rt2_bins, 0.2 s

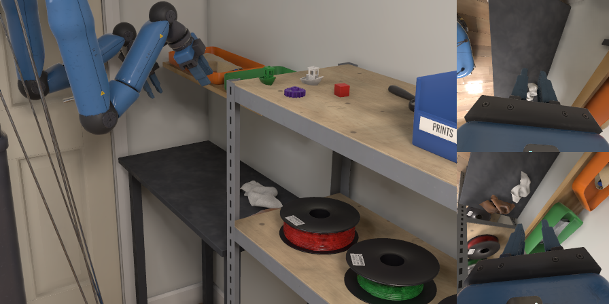R 488 -130 430, 57 2 -82, 57 71 42, 36. L 477 213 302, 42 0 -91, 91 1 42, 23. Base. Camera -367 -1725 899, 47 81 -36, 86 -50 0

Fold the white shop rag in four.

0 128 130 116 117 134 150 158 128 128 128 128 128 128 193 128 128 128
